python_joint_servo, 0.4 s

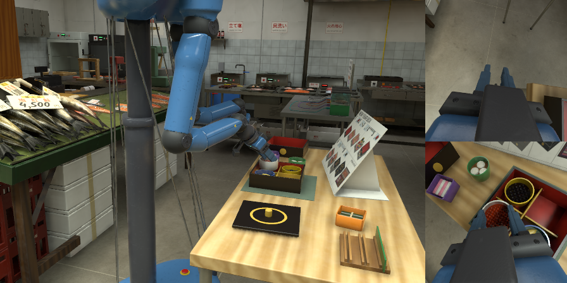R joints -36 -23 121 -18 -56 26, 406 -49 907, 69 18 -70, 25 -97 0, 50. L joints 30 0 98 -25 -59 35, 471 535 900, 36 62 -69, 87 -50 0, 27. Torso joints 741. Base. Camera -138 -1411 1345, 21 94 -25, 98 -21 2
right.servo_j([-0.633, -0.397, 2.107, -0.319, -0.976, 0.454])
right.gripper.move(0.050)
left.servo_j([0.524, 0.009, 1.717, -0.432, -1.038, 0.615])
left.gripper.move(0.027)
torso.move(0.741)
base.move(0.000, 0.000, 0.000)

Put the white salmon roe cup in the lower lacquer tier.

right.servo_j([-0.633, -0.398, 2.026, -0.337, -0.897, 0.486])
right.gripper.move(0.052)
